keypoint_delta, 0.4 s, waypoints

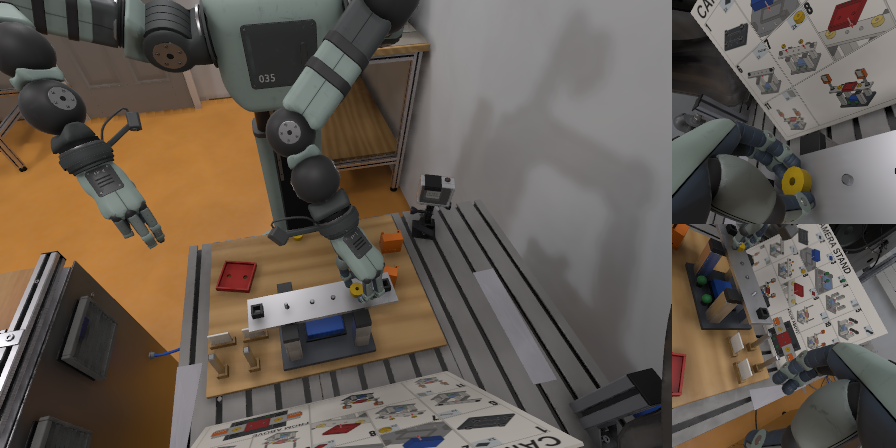R -306 413 353, -1 100 0, 67 1 -74, 44, tips 12 11 105, 20 68 106, 6 68 105, -8 34 55. L 33 498 293, 0 100 -1, -74 1 68, 20, tips 13 -23 104, 20 -56 105, 5 -56 105, -9 -34 55. Base. Camera 635, 0 75 66, 100 0 0

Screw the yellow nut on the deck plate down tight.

R502499501496501503503501496t500500500i500500500m500500500r500500500 L500501500514499488486500516t503470487i498516495m499515494r500499497 B500500500
